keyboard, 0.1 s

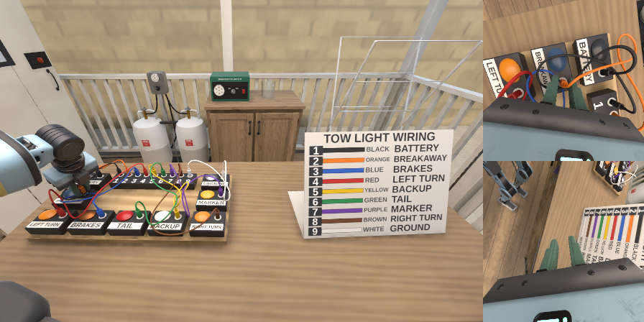R 427 251 118, -52 81 27, -43 -52 73, 21. L -516 431 449, -33 93 18, 44 -1 90, 21. Base. Head 17 35. Camera 1363, 0 58 81, 100 0 0

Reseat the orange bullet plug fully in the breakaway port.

L> x21
